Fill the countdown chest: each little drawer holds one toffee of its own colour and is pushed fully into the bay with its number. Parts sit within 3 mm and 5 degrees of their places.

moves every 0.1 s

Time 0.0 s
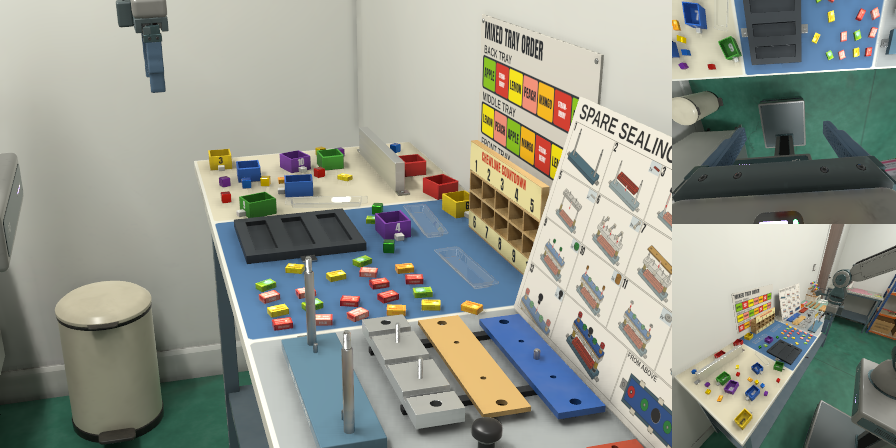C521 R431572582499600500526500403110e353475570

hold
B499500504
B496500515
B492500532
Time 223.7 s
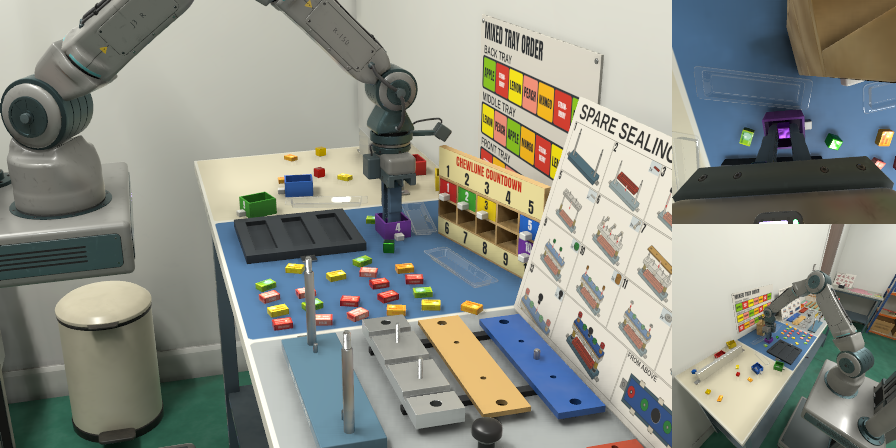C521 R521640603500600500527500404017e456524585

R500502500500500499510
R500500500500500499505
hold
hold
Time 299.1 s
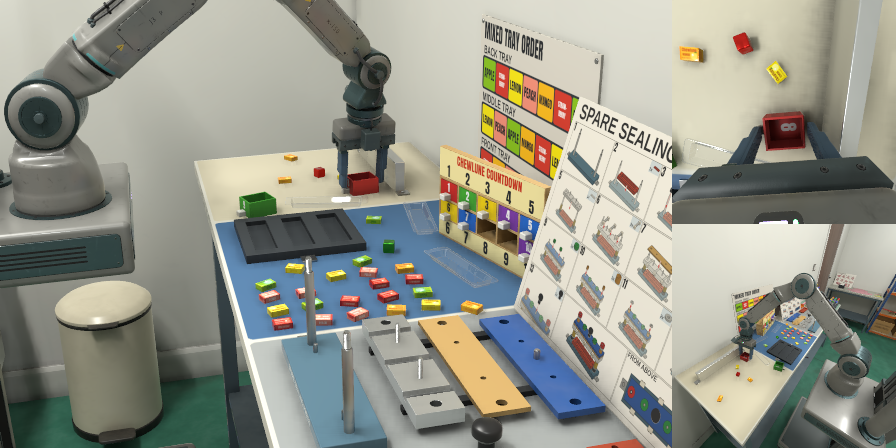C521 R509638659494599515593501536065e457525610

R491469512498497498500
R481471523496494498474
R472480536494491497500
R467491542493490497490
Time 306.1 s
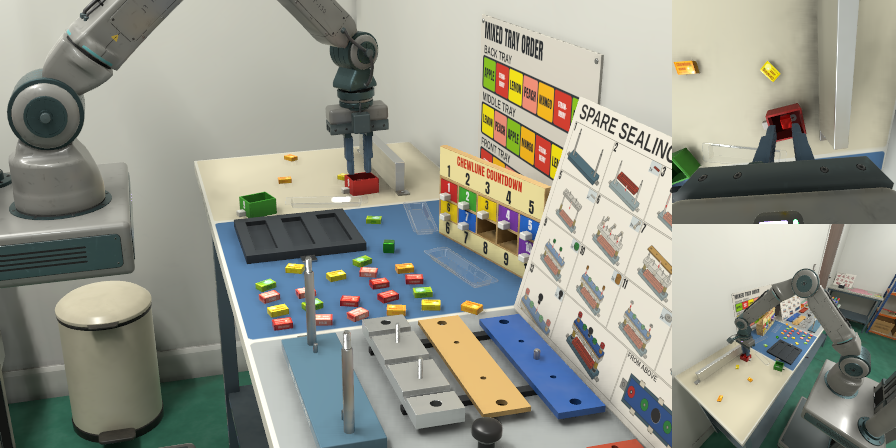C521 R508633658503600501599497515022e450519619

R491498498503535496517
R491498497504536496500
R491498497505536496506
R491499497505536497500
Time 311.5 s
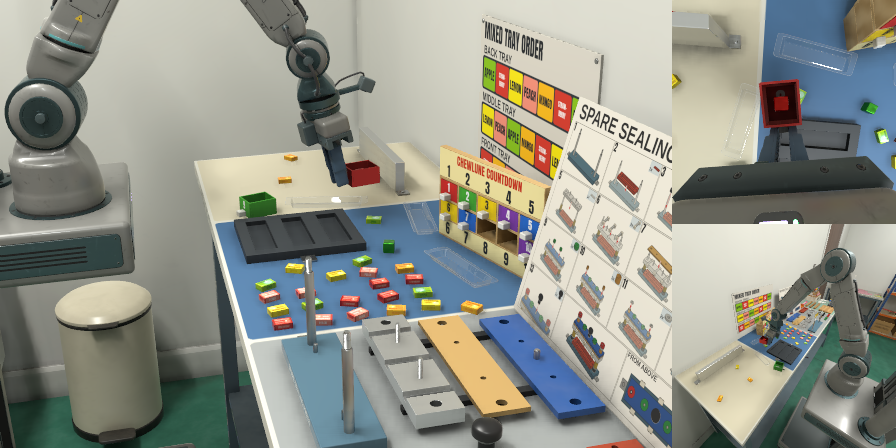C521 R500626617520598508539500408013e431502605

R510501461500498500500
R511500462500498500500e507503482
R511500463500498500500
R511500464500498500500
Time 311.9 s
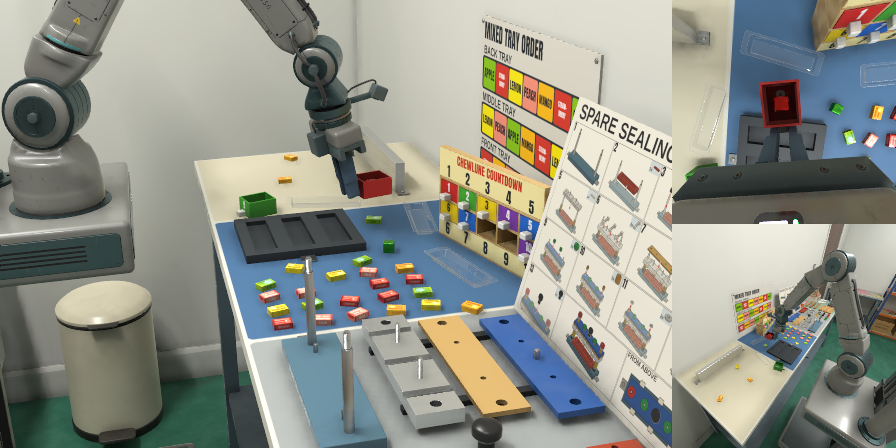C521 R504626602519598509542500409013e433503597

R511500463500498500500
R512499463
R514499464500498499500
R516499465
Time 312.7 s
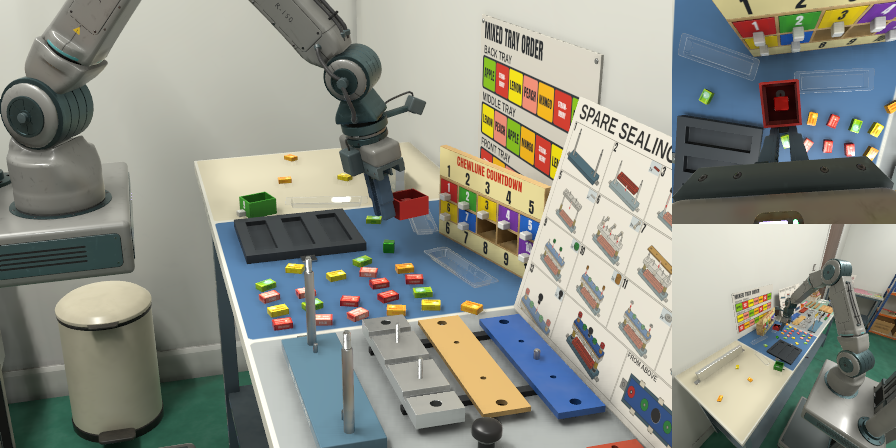C521 R517625576519598510546500411013e440510582

R524496472500499500500
R524497474
R523497476500499499500
R522498481
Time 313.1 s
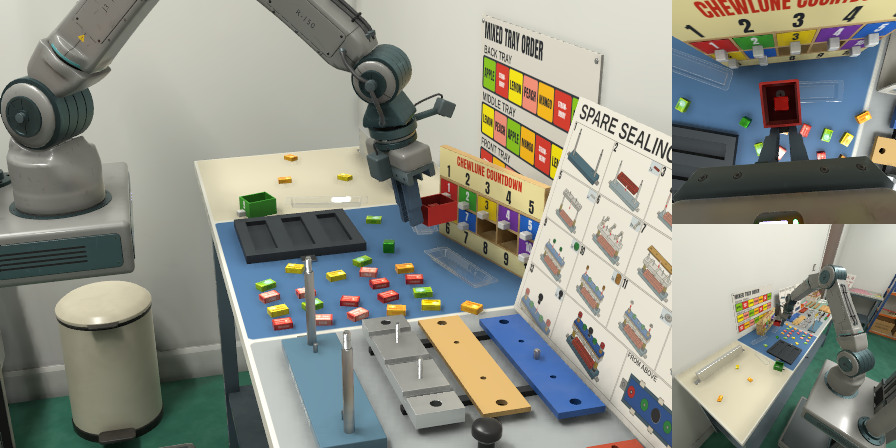C521 R527624565519598510547500412013e446516576

R522500488
R521503495
R517504501
R510503503
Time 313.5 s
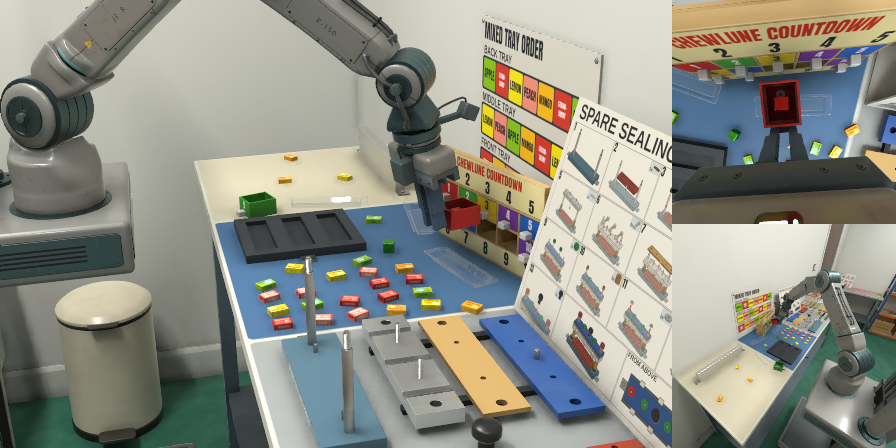C521 R536625562519598510547500412013e451522575

hold
hold
hold
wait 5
R501508500
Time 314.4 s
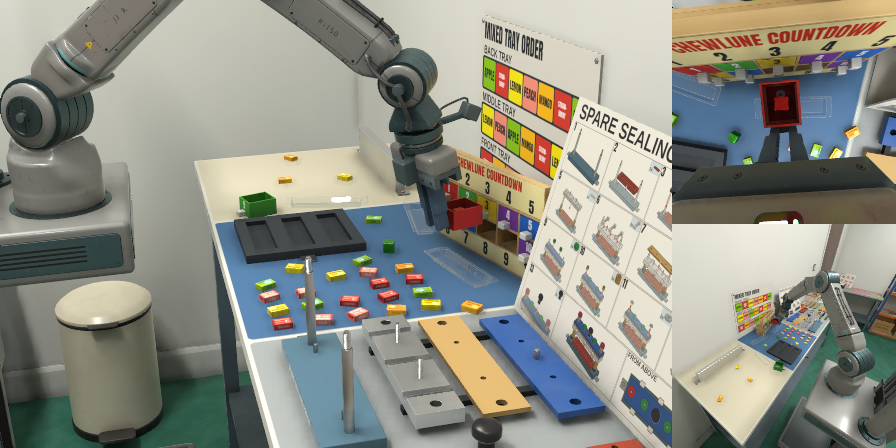C521 R536625562520598510547500412013e452522575

R502517501
R504523502
R506520504
R509513505
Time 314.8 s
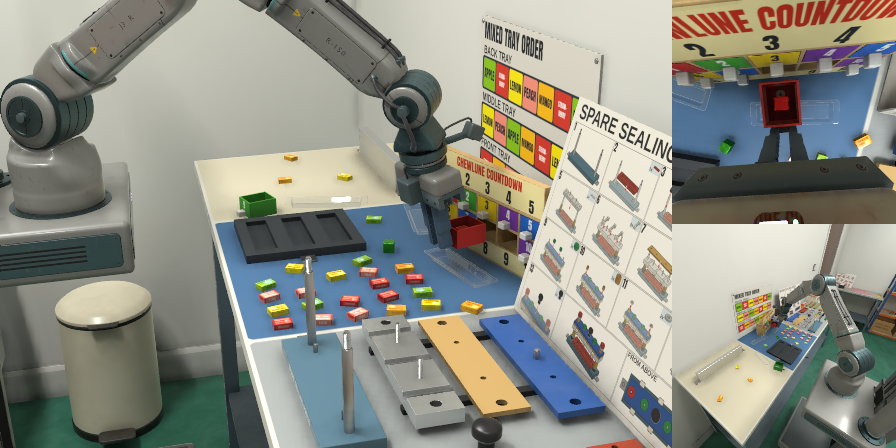C521 R538633564519598510547500412013e455527574

R510505505
R507501503
hold
R500499500
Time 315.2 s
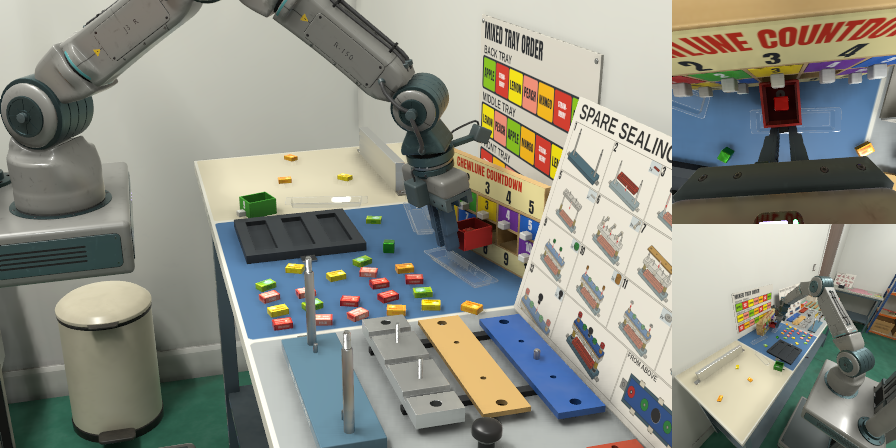C521 R541634565520598510547500412013e457529575

hold
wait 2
R501500501
R502500501500500501500
R503500502
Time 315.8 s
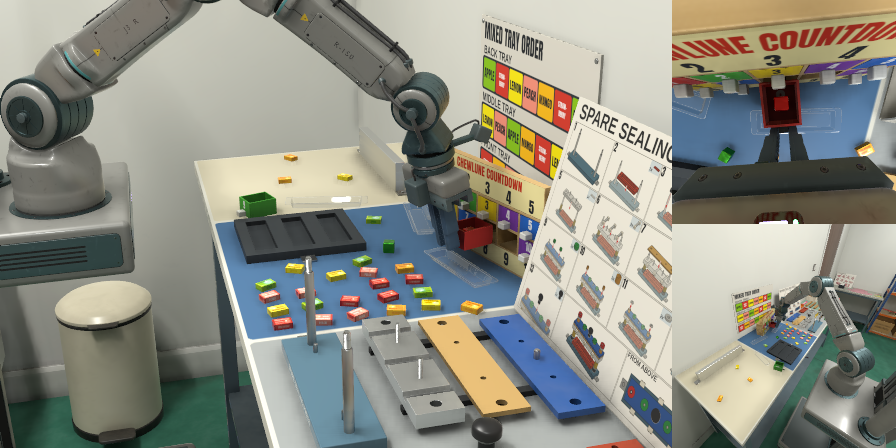C521 R541634565519598510547500412013e457529575

R504500502
R504501502
R504501502
R503500502
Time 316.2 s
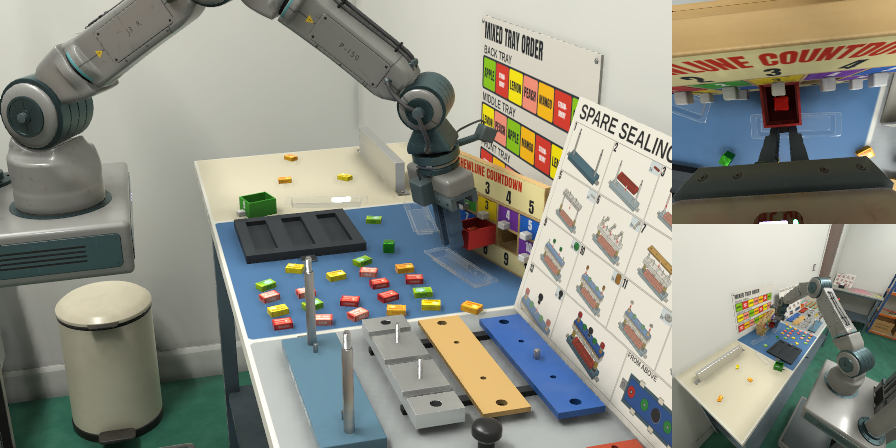C521 R543634566519598510547500412013e458530576

hold
hold
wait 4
R504500502
R509500504
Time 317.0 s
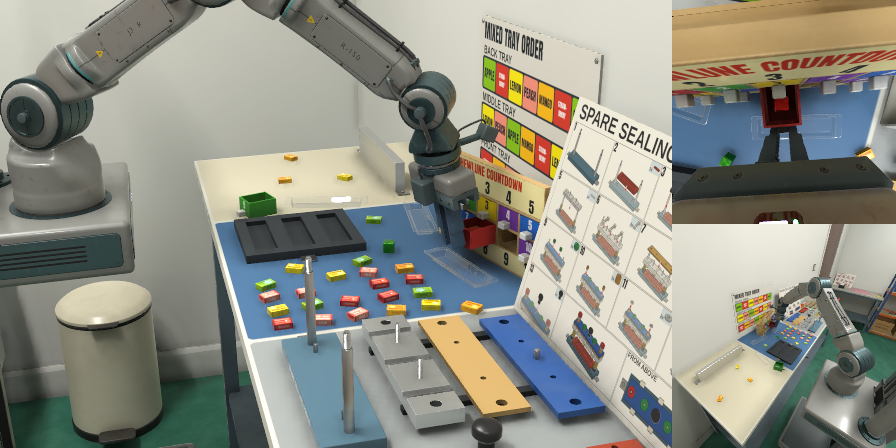C521 R543634566519598510547500412013e459531576

R511501506
R510500505
R508500505
R507500504
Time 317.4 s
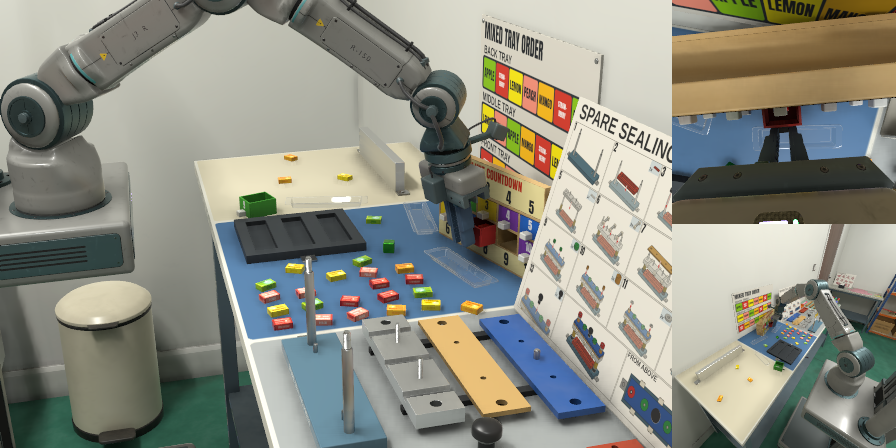C521 R547634569519598510547500412013e461534578

R505500502
R503500501500500499510
R501500501500500500509
hold
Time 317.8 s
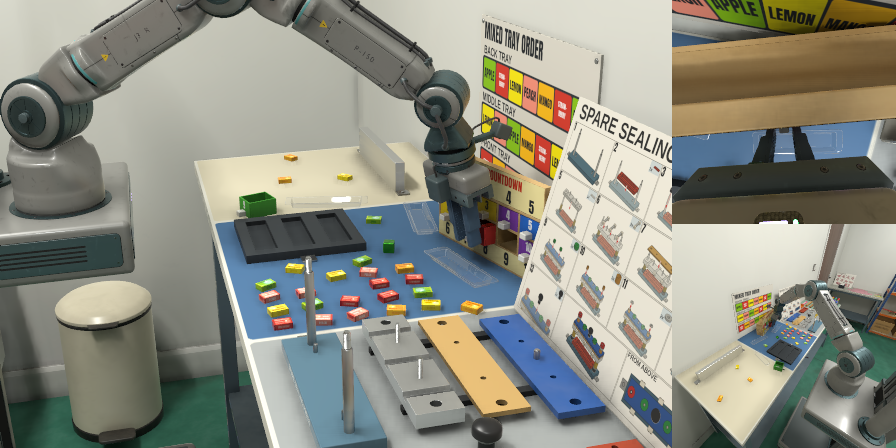C521 R549634569519598510547500412022e462535578

hold
R500500499501500499500
R499500499503500495500
R498501498505499490500
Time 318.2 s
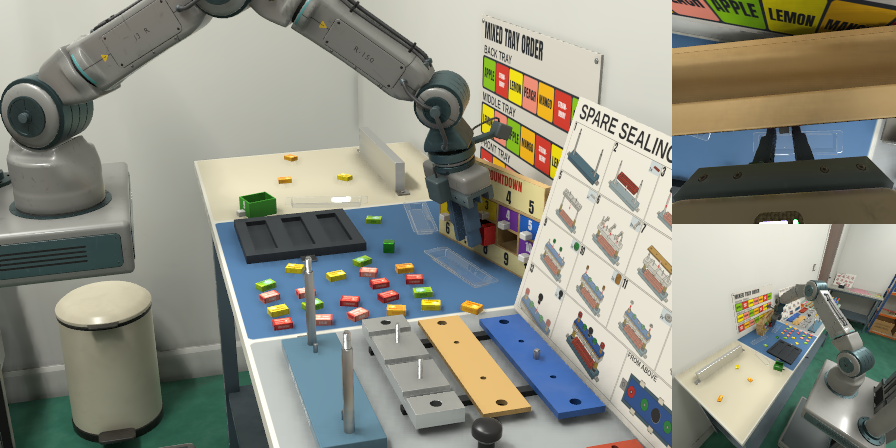C521 R549634569521597512547500412022e461534577

R498501499507499487500
R500500500507500487500
R502500501504500491500
R503499502
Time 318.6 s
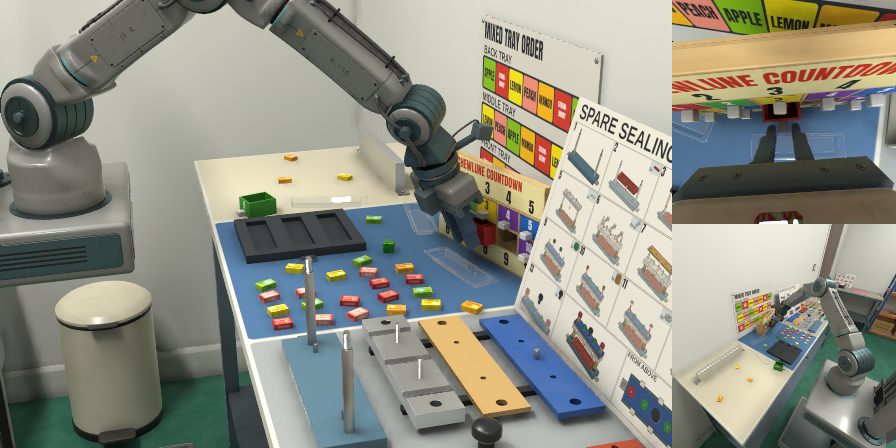C521 R549635569536591520548500412022e456531568

R504500502
R504500503
R504500502
R504500502
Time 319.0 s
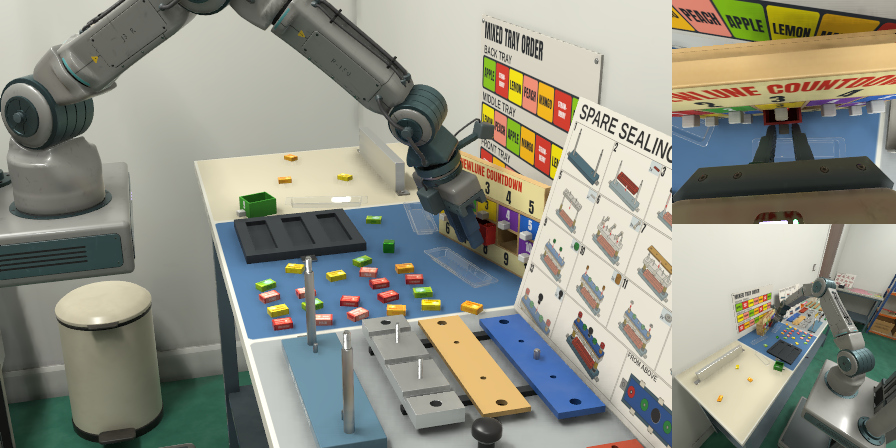C521 R550634570537591520548500412022e457532568

R504500502
R504500502
R504500502
R504500502
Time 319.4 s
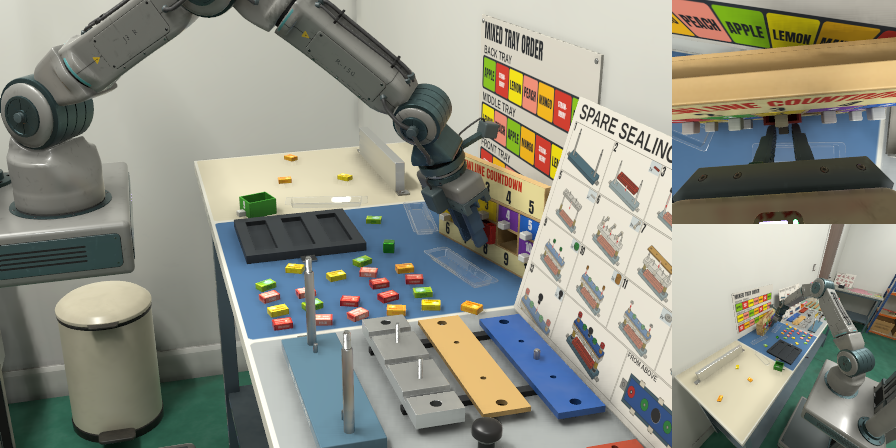C521 R552634571537591520548500412022e458533569

R504500502
R504500502
R504500502
R503500502
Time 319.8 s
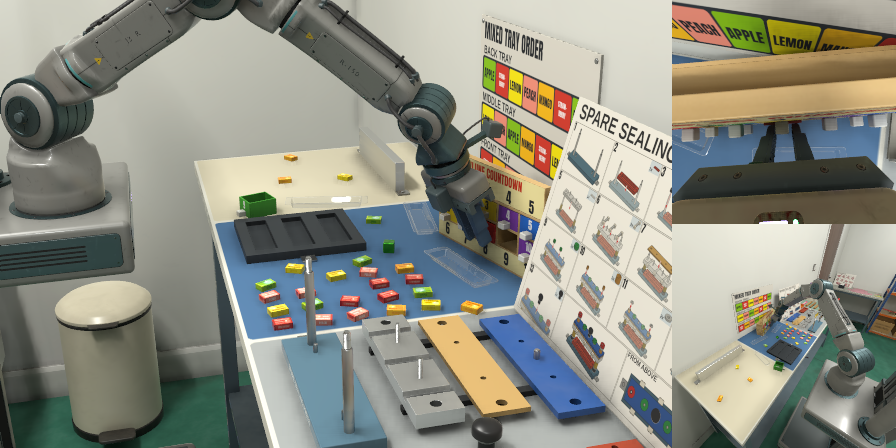C521 R554634572537591520548500412022e459534570

hold
hold
hold
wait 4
R494500497
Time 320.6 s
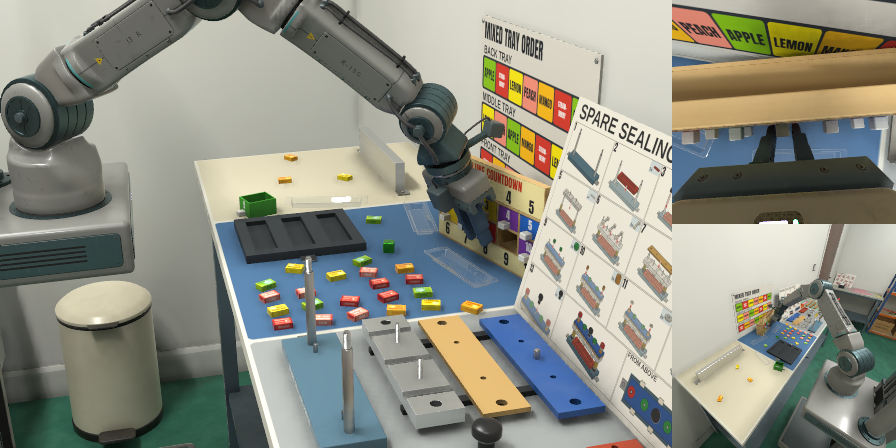C521 R554634572537591520548500412022e459534570

R487500493
R478498489
R472496490
R469488501500500502500
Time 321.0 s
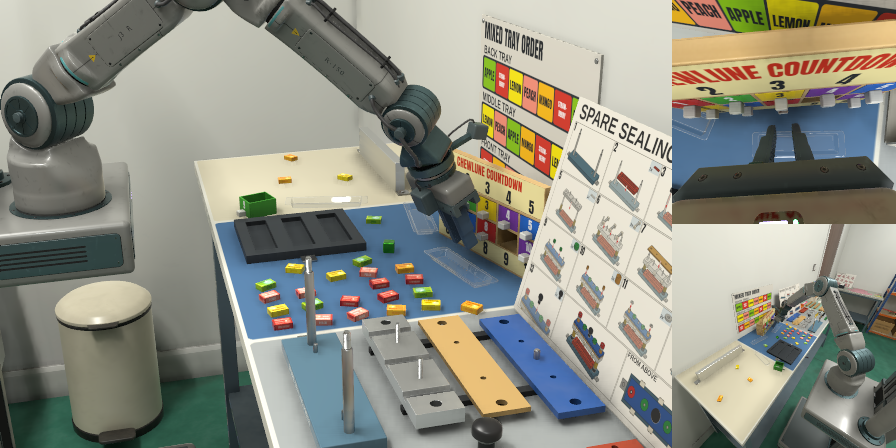C521 R546634568537591520548499412022e454529567

R467481515499500504500
R461480530497500505500
R454484538497500506512
R449491543497500507500
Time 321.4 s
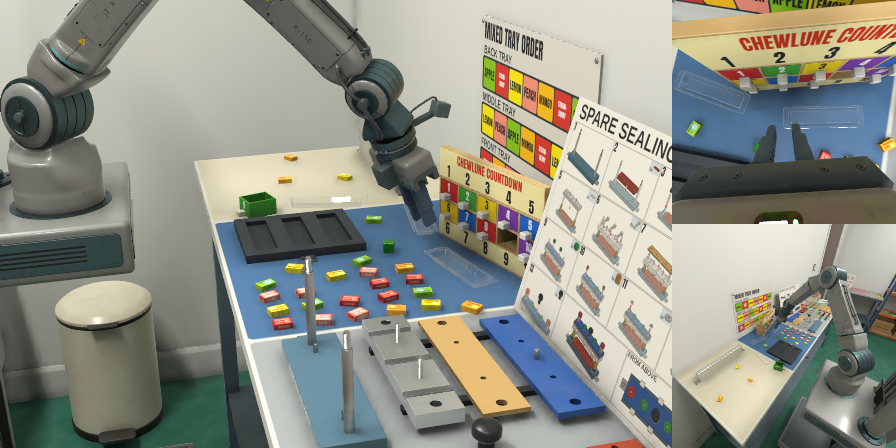C521 R533627576533593517548500412022e444515575

R448496543496500508510
R448499544496500508500
R448500543496500508507
R448500543496499508500
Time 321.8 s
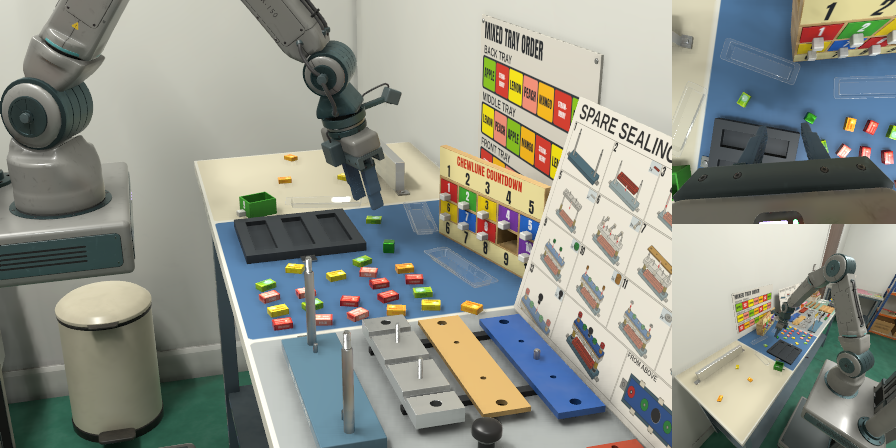C521 R508626595522597511548499412048e435505589

R448500544497499508506
R448500544497500508500
R448500543496500508506
R448502543496500508500
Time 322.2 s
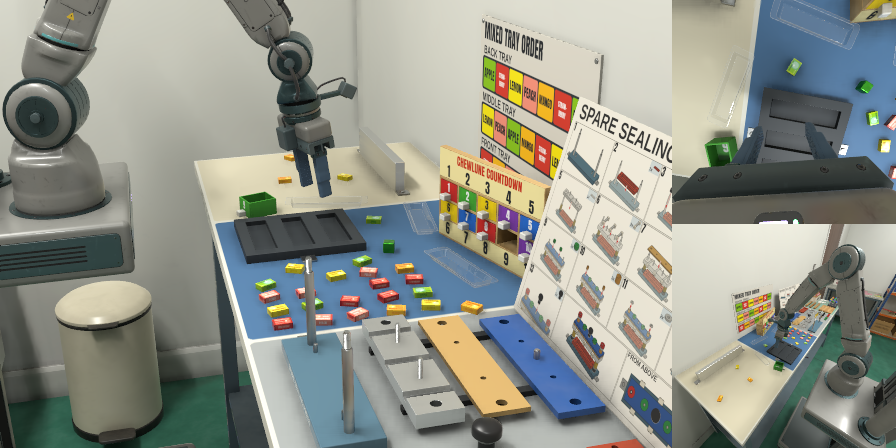C521 R486626612512599506548500412060e425499602

R449503542497500508500
R454506538497499507500
R461507533497499506500
R471508524498500504500
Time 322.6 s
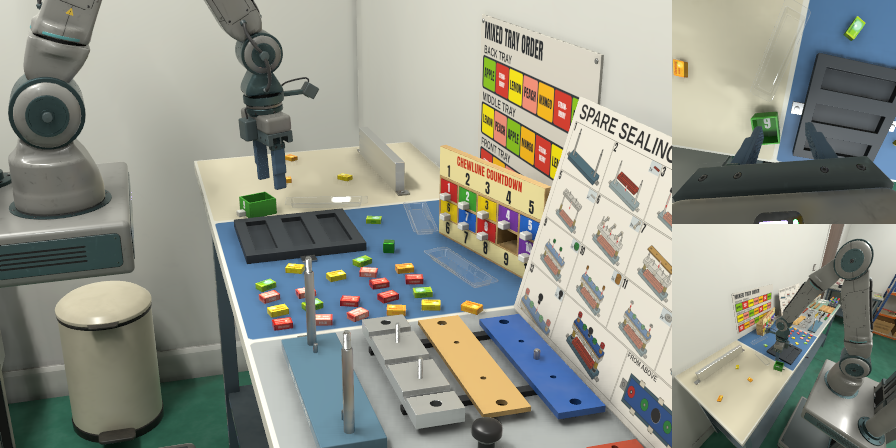C521 R467628628503600501549499413060e418497611

R481506516499500503503
R490504508
hold
hold
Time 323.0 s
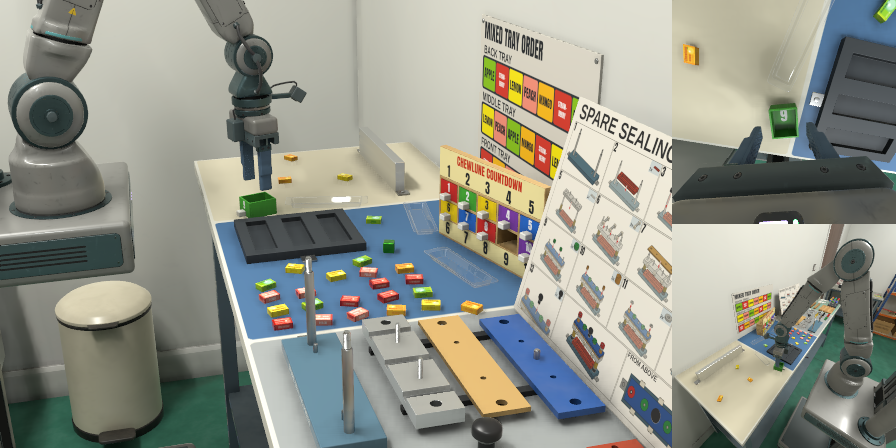C521 R461630632500600500549500413063e418497613

hold
hold
hold
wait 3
R499513499500500500494
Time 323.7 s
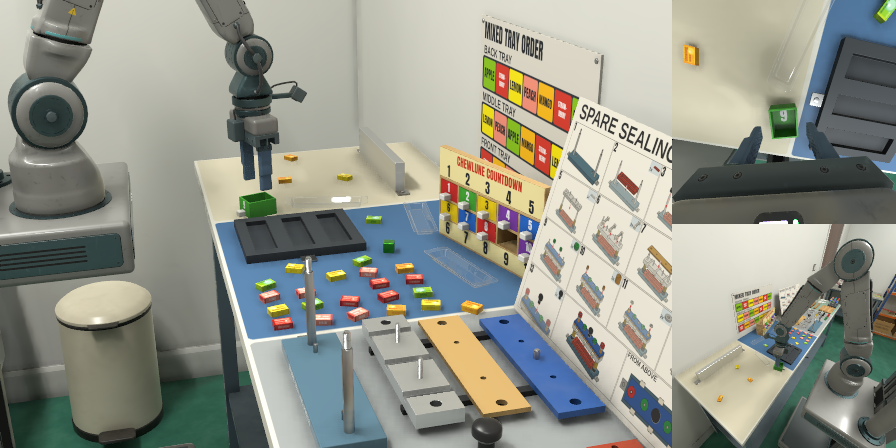C521 R461630632500600500549500413063e418497613

R498525499
R499528499
R500520500
R499511500
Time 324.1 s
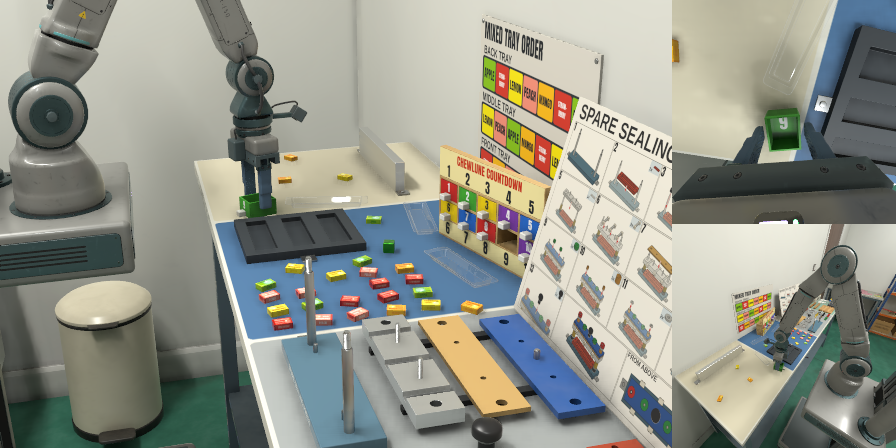C521 R461638632500600500549500413057e426501616

hold
hold
hold
R500500499500500500484
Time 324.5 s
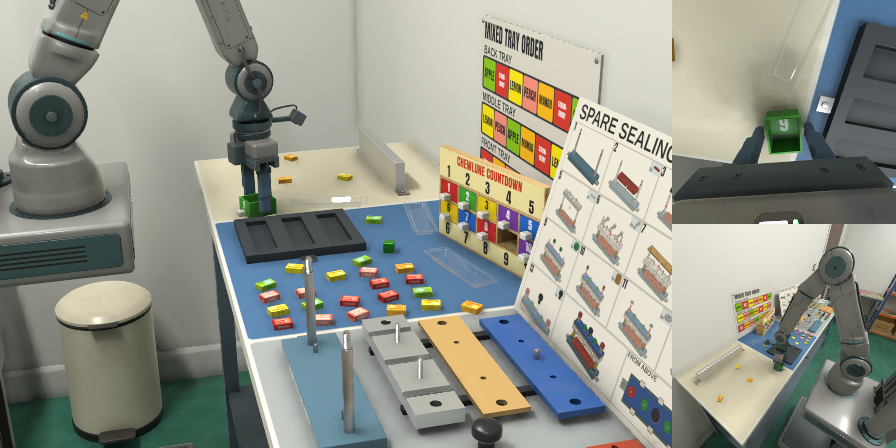C521 R461640632500600500549500413057e427502617

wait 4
R500500500500500500495
hold
hold
R500488500
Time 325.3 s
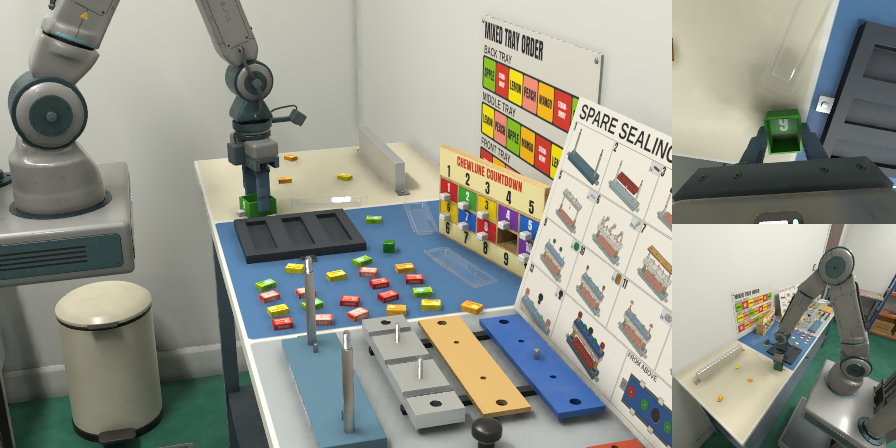C521 R461640632500600500549500413045e427502617

R502476501
R508471505
R518474510500502500500
R534480518500503500500
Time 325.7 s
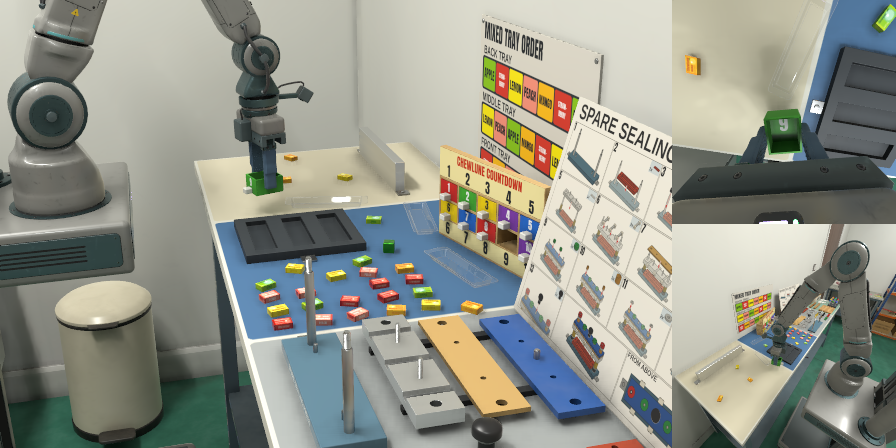C521 R466629635500600500547500412045e420498614

R546485525500504500500
R554492529500504500500
R557497531500504500500
R558501531501505500500
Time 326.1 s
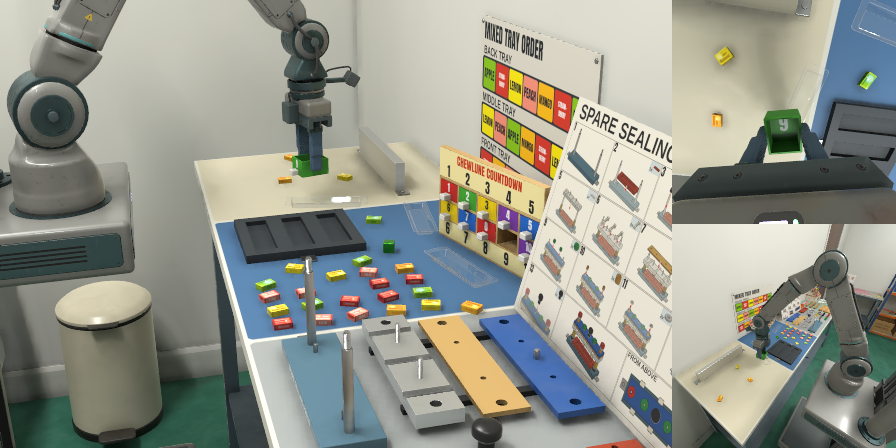C521 R488626647499600500542500409045e430504620

R556504530501505500500
R550509526500504499500
R541515522500503499500
R526524515
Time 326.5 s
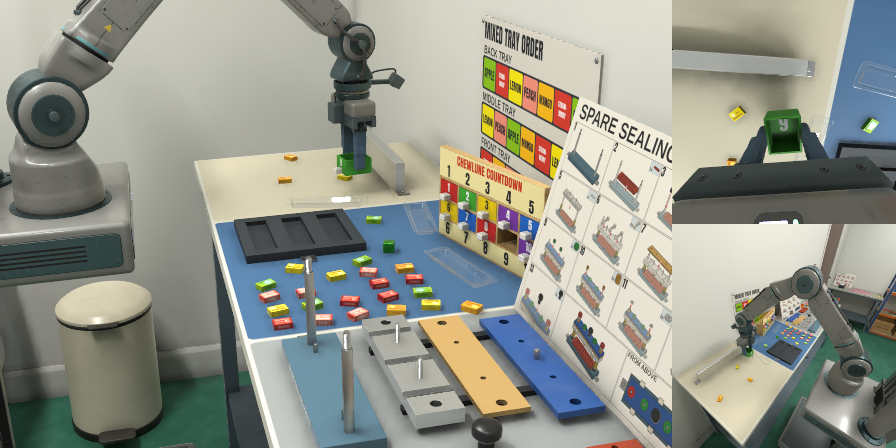C521 R507630658499600500537500407045e443516627

R514530508
R505526502500501499500
R501517500
R499508500
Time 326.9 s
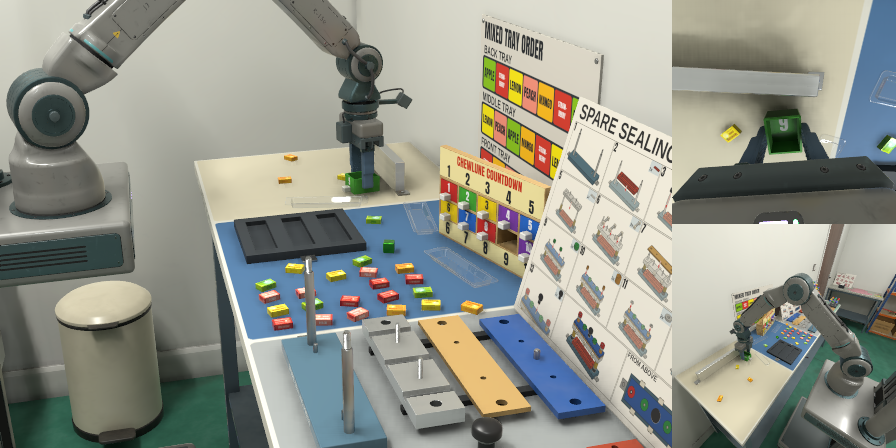C521 R509639659500600500536500407045e449523630

R499503500500500500512
hold
hold
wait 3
R500488498
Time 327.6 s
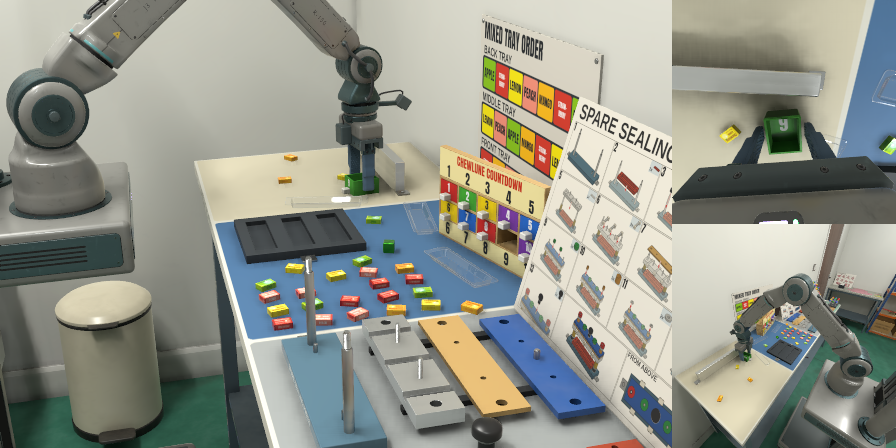C521 R509640659500600500536500407057e449524631

R501476495
R502469481500503500500
R504472465500507500494
R506479448500510500500
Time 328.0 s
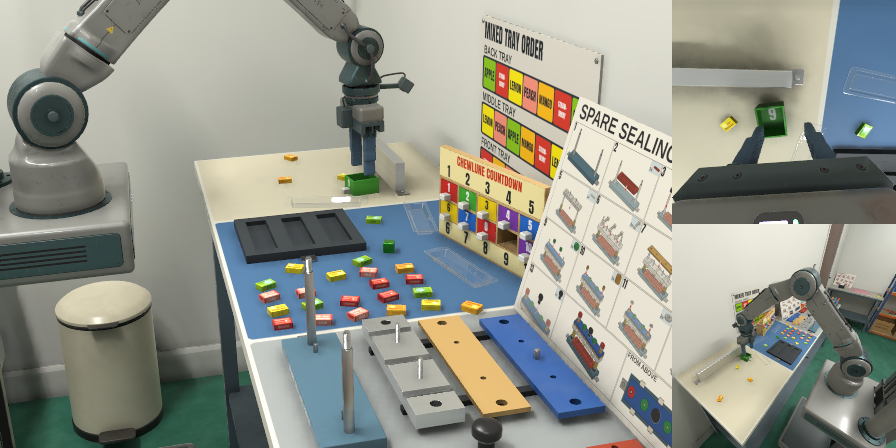C521 R510629652500600500532500405052e445517625

R506487439500511500491e495488475
R507494435500512500500e499492475
R507498435500512500493e502496475
R507500434500512501500
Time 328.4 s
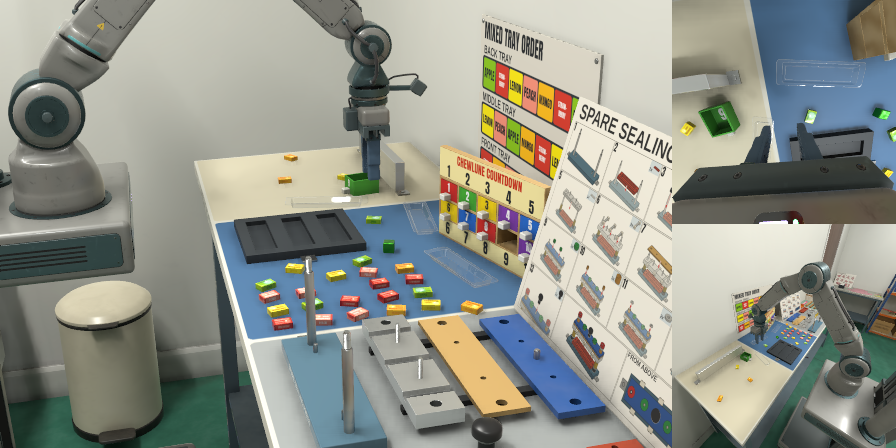C521 R513626626500600500516500401036e445513615

R507500433500512500494
R507502434500512500500
R506504436500512500500
R506507443500511500500
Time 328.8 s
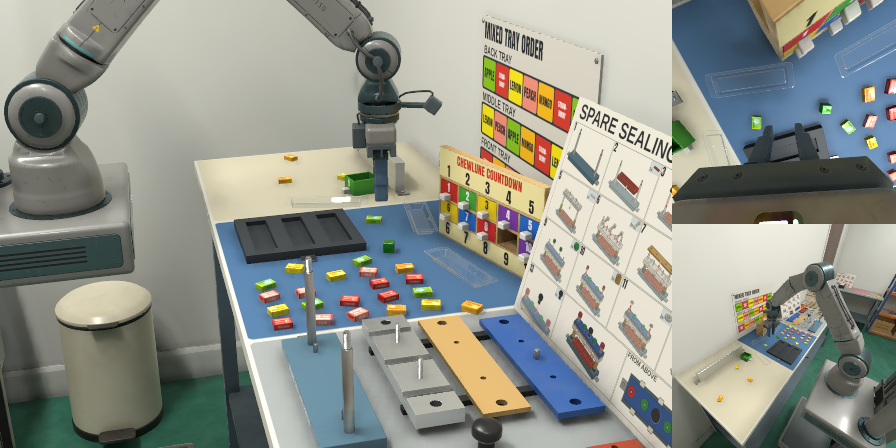C521 R517627599500600501499501400030e447514604

R505510451500509500500
R504510465499507500500
R503507476499505500497
R501504488500502500497
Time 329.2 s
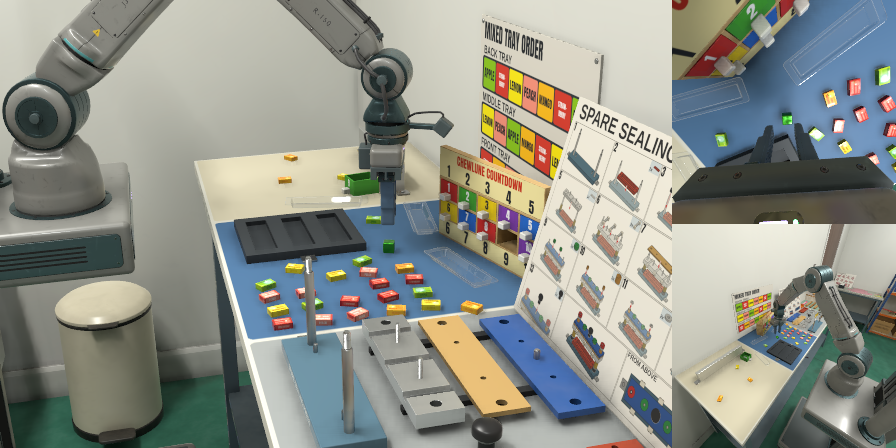C521 R519630583500600500488500401027e451518597

hold
hold
hold
hold
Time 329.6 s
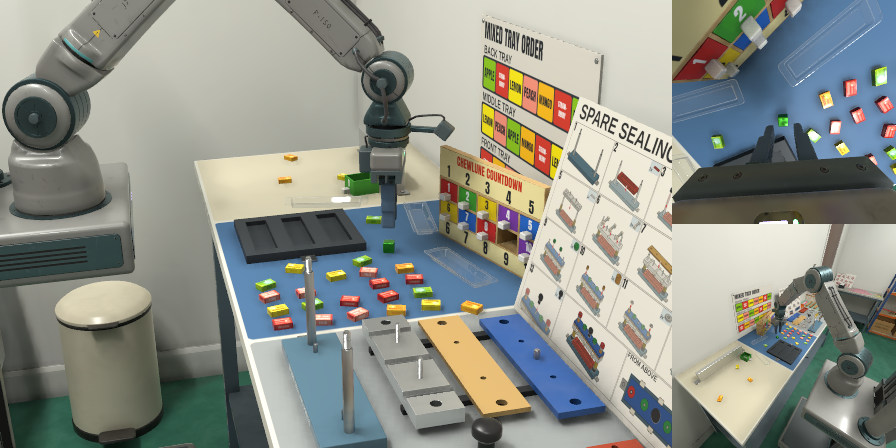C521 R519631582500600501488500401027e451518596

hold
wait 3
R499513501500501500500
R499525502500502500500
R499528502
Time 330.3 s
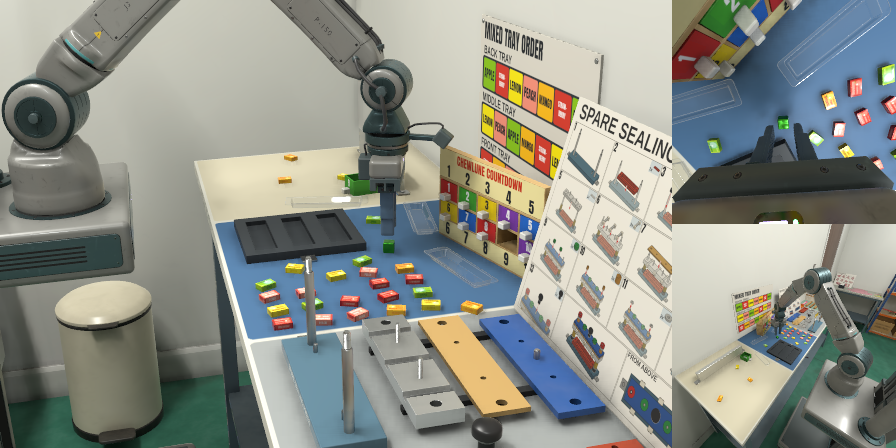C521 R518636583500600500486500401027e453520596

R500520501
R499510500
hold
R500500500
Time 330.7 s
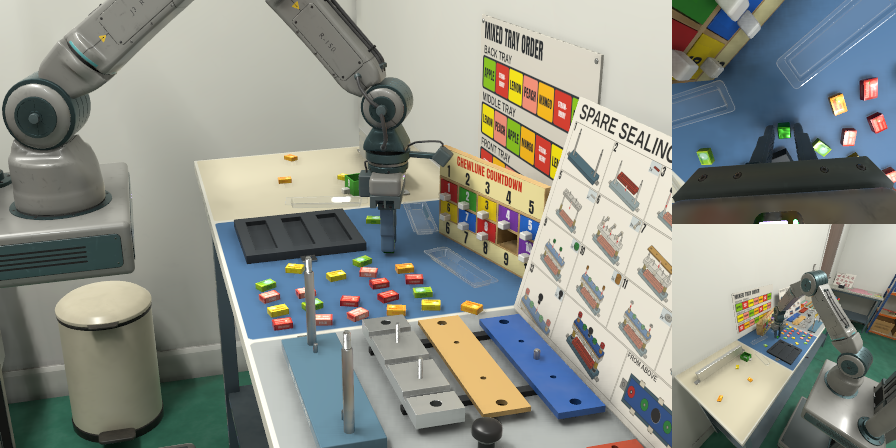C521 R518641583500600501486500401027e456523596

R500500500500500500486
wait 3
R500500500500500500495
hold
hold
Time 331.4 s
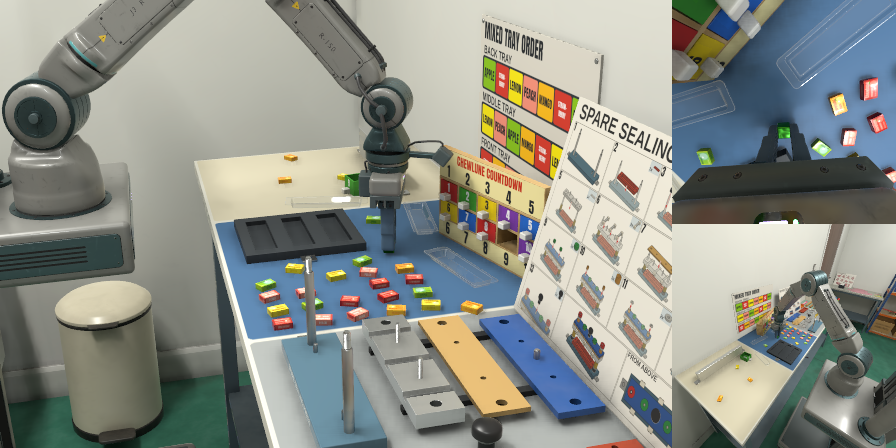C521 R519641583500600501486500401017e456523596

R500487500
R500474503500501500500
R498465515500506500500
R497466530500512500500
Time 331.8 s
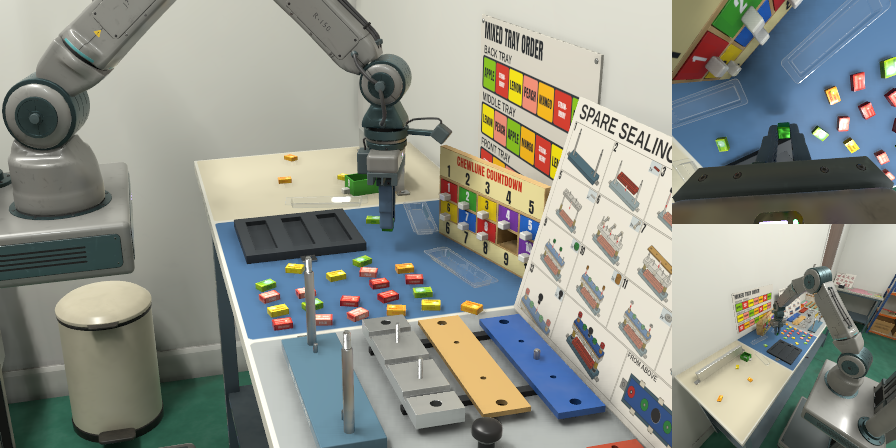C521 R518632585500600501483501402017e452518598

R496473547500518500500
R494481558500523500500
R493490565500526500500
R493496567500526500500
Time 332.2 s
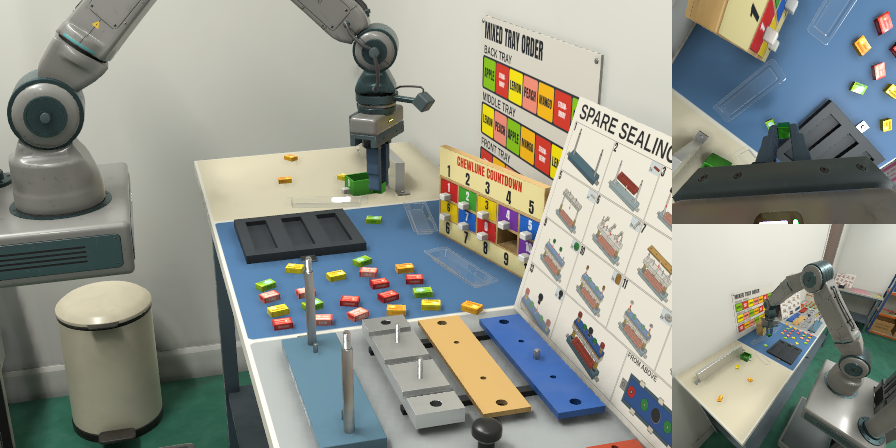C521 R515624607500600500454500411017e445513612

R493499567500526500500
R493500567500527500500
R494501567501527500500
R494503566501526500500
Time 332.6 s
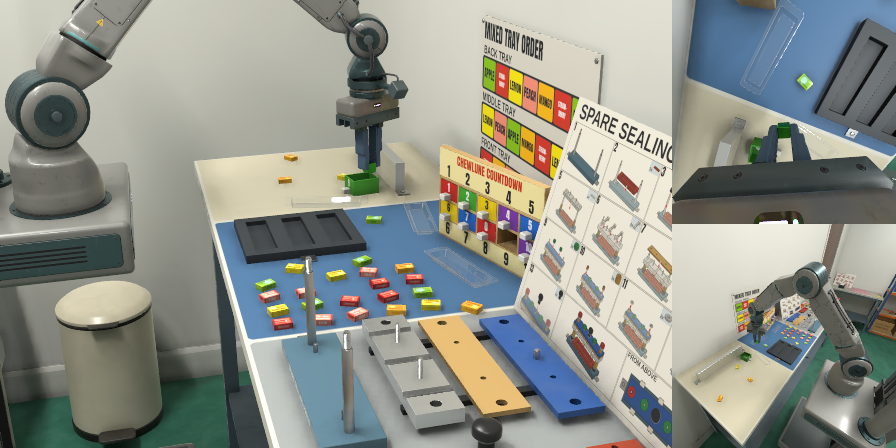C521 R512624638500600500421500438017e441514627

R494506559500523500500
R495508550500520500500
R496508537501515500500
R497507524501510500500
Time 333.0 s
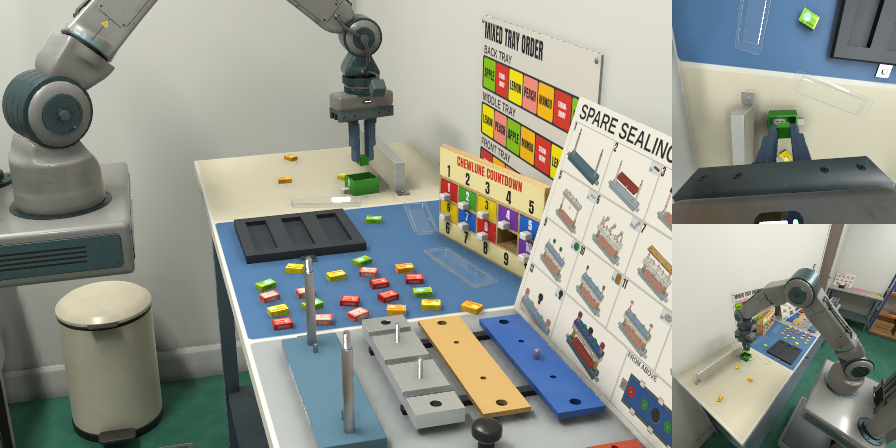C521 R509627656500600500409500459017e439519640

R499503512500505500500
R499501505
R500500500
hold
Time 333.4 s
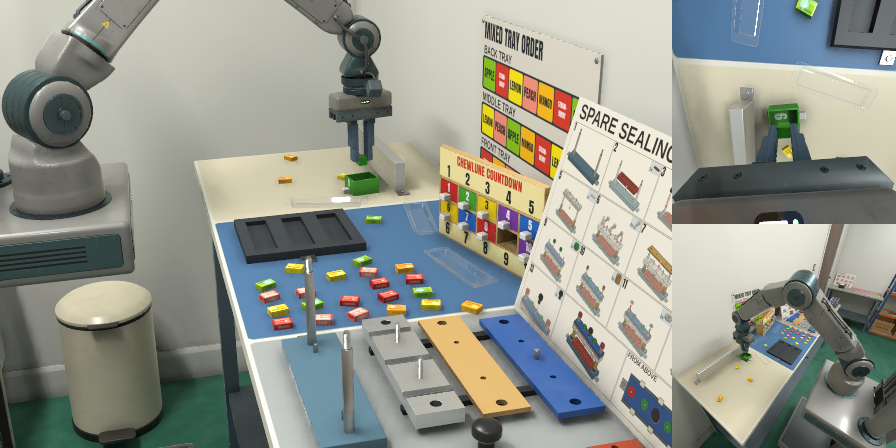C521 R509628659500600500407500463017e438520642

hold
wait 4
R500509501
R499519501
R499526501
